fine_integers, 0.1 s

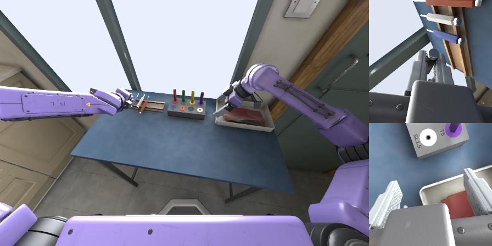R 545 -163 109, 23 44 -87, 94 -32 9, 93. L 607 281 106, 82 5 -57, -49 59 -64, 14. Base. Head 0 52. Camera 125 0 517, 62 0 -79, 0 -100 0
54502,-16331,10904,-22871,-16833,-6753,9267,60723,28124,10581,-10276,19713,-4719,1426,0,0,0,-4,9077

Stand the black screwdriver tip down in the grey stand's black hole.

54494,-16338,10908,-22872,-16833,-6757,9267,59972,25861,11442,-12032,18971,-5887,0,1,-1,2,-33,9096
